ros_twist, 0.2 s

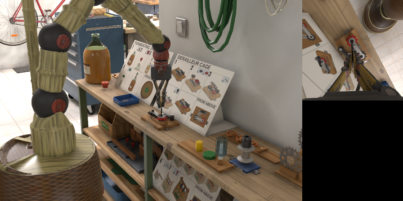R 500 288 96, 0 0 -100, -99 16 0, 3. Base. Camera 156 -1301 708, 17 92 -35, 98 -19 -1

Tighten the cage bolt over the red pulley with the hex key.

twist: {linear: {x: 0.084, y: -0.037, z: -0.004}, angular: {x: 0.01, y: 0.00, z: -1.76}}
gripper: {position: 0.000}
cmd_vel: {linear: {x: 0.000, y: 0.000}, angular: {z: 0.00}}
